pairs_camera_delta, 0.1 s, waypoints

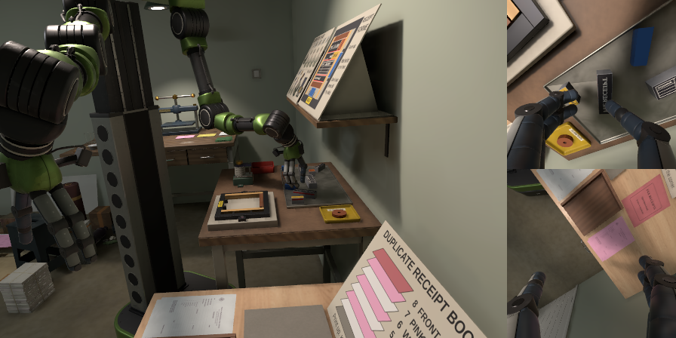R -294 110 476, 7 95 29, 86 9 -50, 126, tips 0 -75 146, 12 74 147, -12 74 147. L 165 45 1205, 19 97 18, 63 -26 73, 37, tips 0 28 145, 12 -27 147, -12 -27 147. Base. Camera 473, -7 -96 -29

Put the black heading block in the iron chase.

R: position x=-1 y=+0 z=+1 rotation rx=-0.1 ry=+0.0 rz=+0.0 | L: position x=+19 y=+8 z=+13 rotation rx=-1.5 ry=-6.9 rz=-1.5 grip=-1 thumb thumb_x=+0 thumb_y=+0 thumb_z=+0 index index_x=+0 index_y=+0 index_z=+0 middle middle_x=+0 middle_y=+0 middle_z=+0 | base forward=-1 left=+0 turn_left=+0.0
